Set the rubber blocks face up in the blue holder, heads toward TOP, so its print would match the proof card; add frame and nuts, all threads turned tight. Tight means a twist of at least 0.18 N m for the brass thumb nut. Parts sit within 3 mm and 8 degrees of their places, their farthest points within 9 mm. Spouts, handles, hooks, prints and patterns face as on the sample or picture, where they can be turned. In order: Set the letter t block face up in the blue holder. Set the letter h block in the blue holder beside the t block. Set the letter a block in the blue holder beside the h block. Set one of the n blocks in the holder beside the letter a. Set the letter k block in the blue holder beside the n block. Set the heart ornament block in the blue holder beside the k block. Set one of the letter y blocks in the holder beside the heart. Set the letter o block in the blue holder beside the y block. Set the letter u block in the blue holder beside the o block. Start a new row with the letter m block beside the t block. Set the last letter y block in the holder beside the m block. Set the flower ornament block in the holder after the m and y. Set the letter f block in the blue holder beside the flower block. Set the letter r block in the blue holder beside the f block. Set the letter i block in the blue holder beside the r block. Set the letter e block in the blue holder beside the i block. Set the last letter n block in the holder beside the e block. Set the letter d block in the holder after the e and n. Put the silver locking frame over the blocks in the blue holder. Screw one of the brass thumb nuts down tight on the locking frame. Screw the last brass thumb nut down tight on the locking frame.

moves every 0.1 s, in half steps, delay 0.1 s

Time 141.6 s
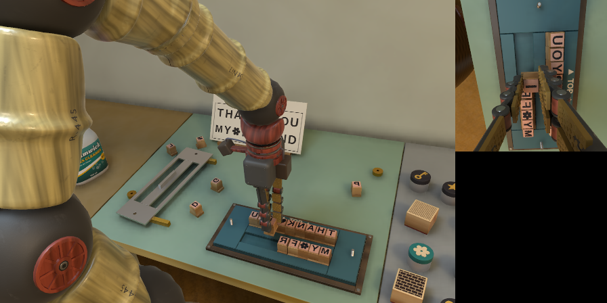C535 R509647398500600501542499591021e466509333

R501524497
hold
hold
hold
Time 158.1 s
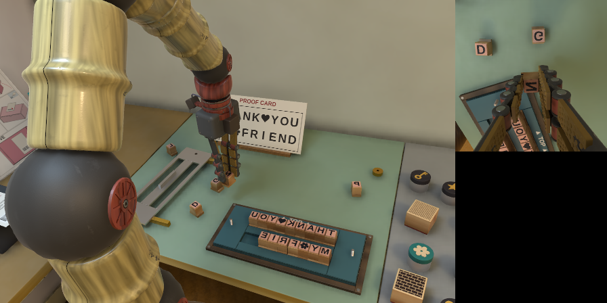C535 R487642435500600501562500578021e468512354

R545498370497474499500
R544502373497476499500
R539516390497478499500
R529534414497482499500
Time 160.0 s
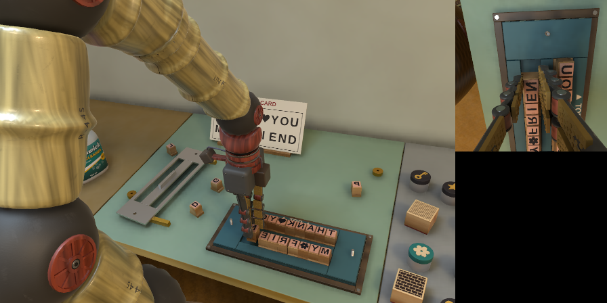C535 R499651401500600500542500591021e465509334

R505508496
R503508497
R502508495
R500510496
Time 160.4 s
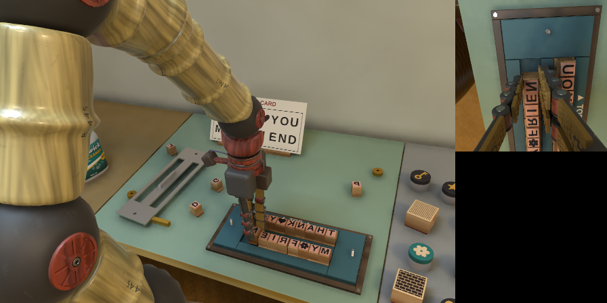C535 R499653401500600500542500591021e466510335

R501510497
R501508497
hold
R501502497
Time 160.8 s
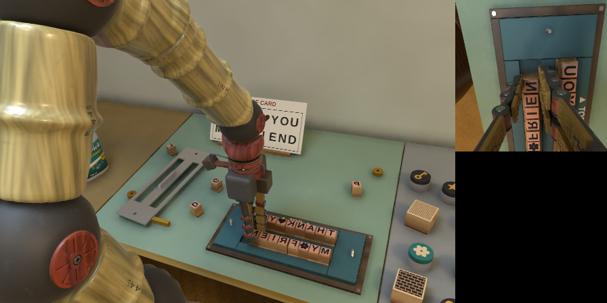C535 R500655401500600500542500591021e467510337

hold
hold
R501502497500500500511
hold
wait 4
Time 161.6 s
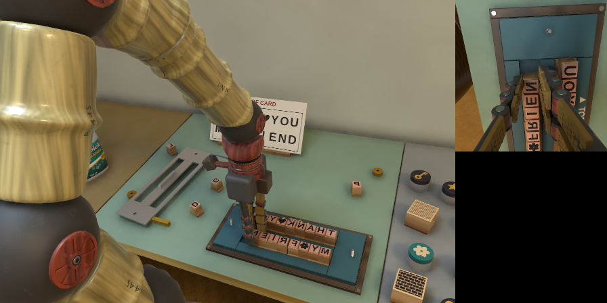C535 R500656401500600500542500591024e467510337

hold
hold
R499486498
R499470498500498500500
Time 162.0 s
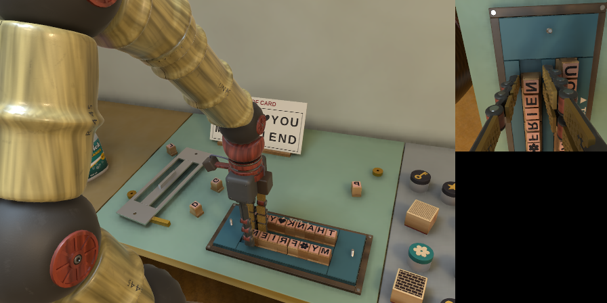C535 R500656400500600500542500591032e467510337

R487454510500484500500
R463444531500462500500
R436452553500440500500
R417472570500424500500
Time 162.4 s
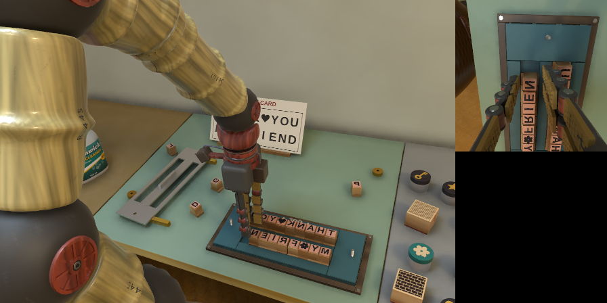C535 R497648403500600500531500595032e464509333

R405492579499416503500
R400498583499412503500
R407504578501412502500
R418512567502416504500
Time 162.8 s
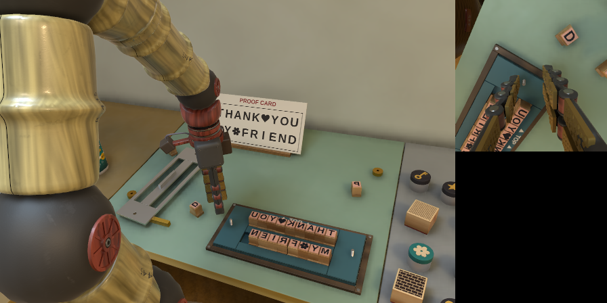C535 R479645418501600499477501597032e464509340

R440520547502430504500
R466526527502448504500
R487524510501468502500
hold
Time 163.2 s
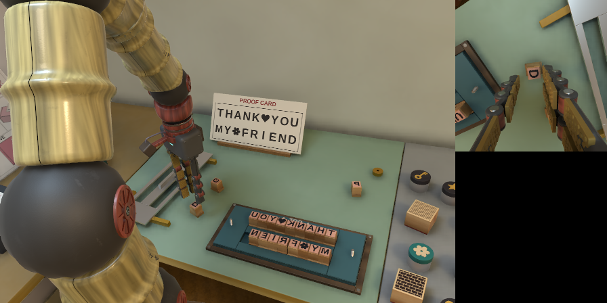C535 R466649429501600499434501575032e462511350

hold
R501498497503500501500
hold
hold
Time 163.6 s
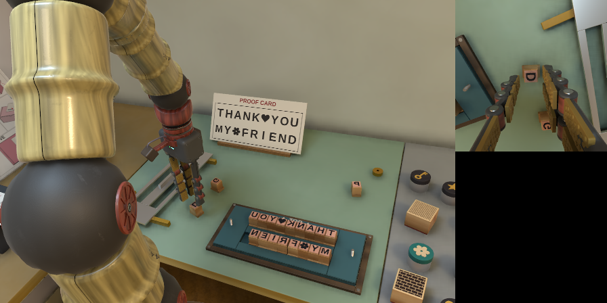C535 R465651429500600500429500571032e462512351

R502504499
R502512499
R502520499
R502520499
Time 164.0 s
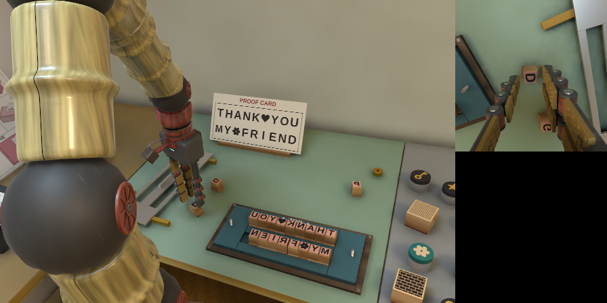C535 R465652429500600500429500571032e462512352

R503520497
R503516497
hold
hold
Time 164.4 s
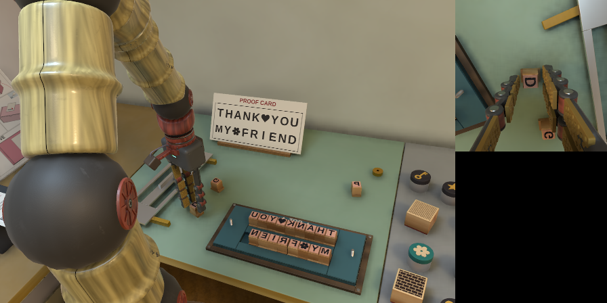C535 R465657429500600500429500571032e462513355

R502498499
hold
hold
hold
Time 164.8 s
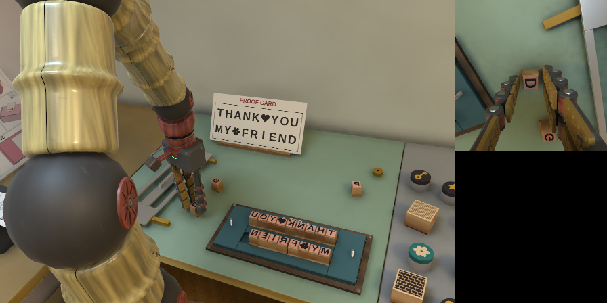C535 R465657429500600500429500571032e463514356

R501496497500500500486
hold
hold
hold
hold
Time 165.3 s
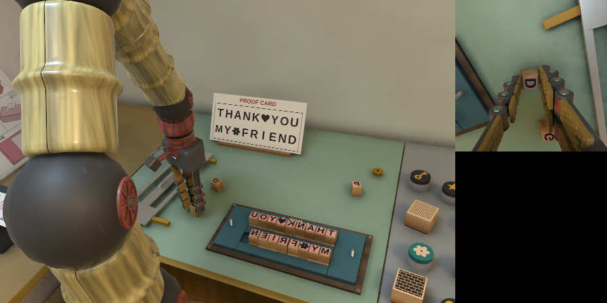C535 R465657429500600500429500571022e462514356

hold
R501494497
R501478497500498500500
R501460497500492500500
R505442496501468502500
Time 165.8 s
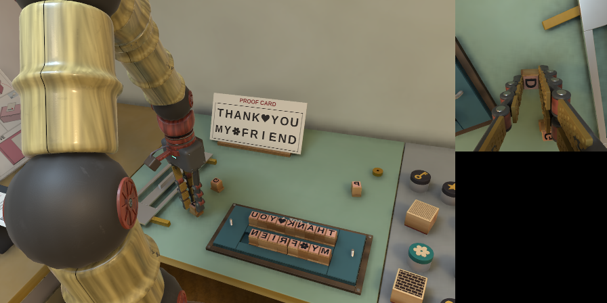C535 R465656429500600500429500571021e462513355

R511434491501442502500
R530442474500420500500
R550460455500410500500
R562480441498400501500
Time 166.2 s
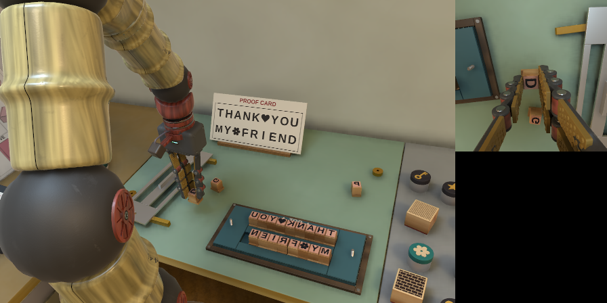C535 R467645427500600501409500542021e463510345

R565490438498394501500
R565498438499392498500
R566498440499392498500
R566502440499396498500
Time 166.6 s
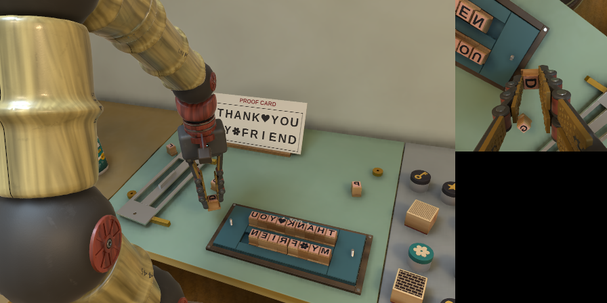C535 R480642416499600500404499473021e463508335

R563508443499402498500
R552520452499414498500
R537532465499428498500
R520538481499454498500
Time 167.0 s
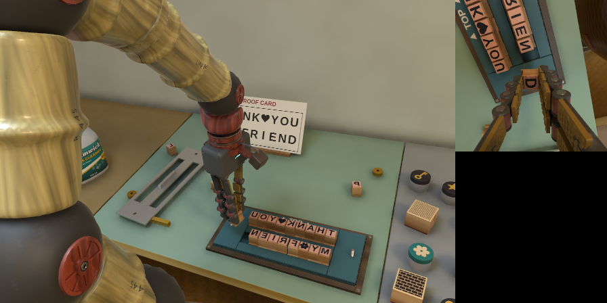C535 R492644405499600500441500419021e463508330

R510538492
R501524497
hold
hold
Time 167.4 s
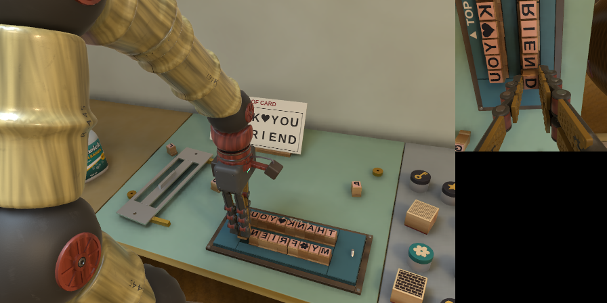C535 R494651403499600500459499409021e465509334

hold
R501498497
hold
R503502497
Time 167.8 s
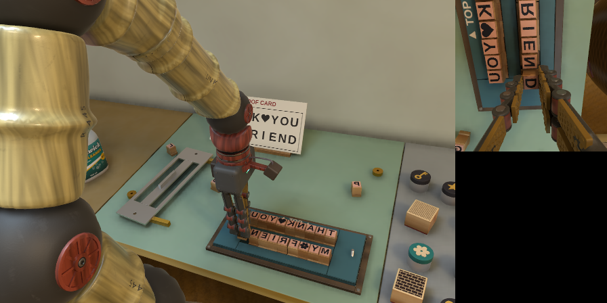C535 R494651403500600500459500409021e465509334

R505504496
R505506496
R505504496
R503504497
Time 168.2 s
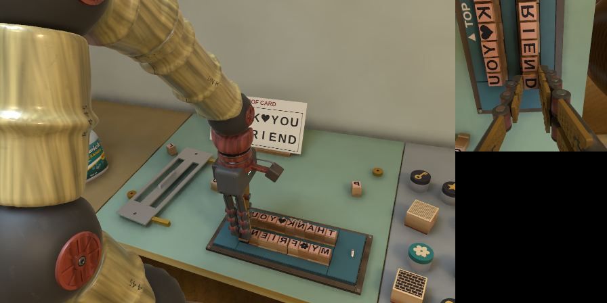C535 R495653402500600500459500409021e465510335

R502504499
R502506499
R502508499
R499510498
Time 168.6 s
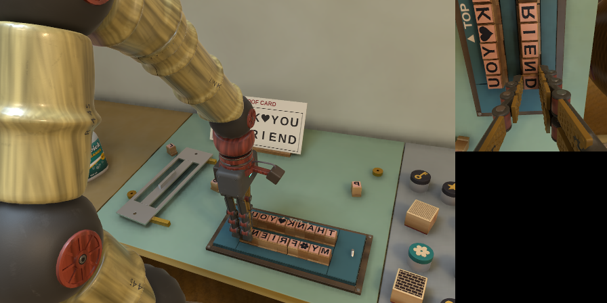C535 R495654403500600500459500409021e466510336

R499508498
hold
hold
R499502498500500500511
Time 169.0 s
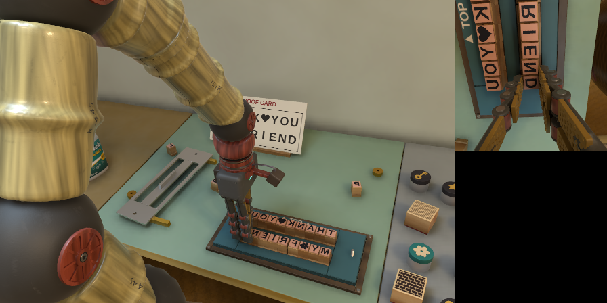C535 R495655403500600500458500409021e466510337

hold
hold
hold
hold
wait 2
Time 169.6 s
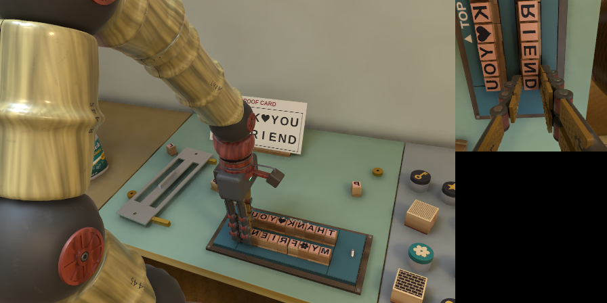C535 R495656403500600500458500409028e466510338

hold
R501490497
R501480497
R501470497
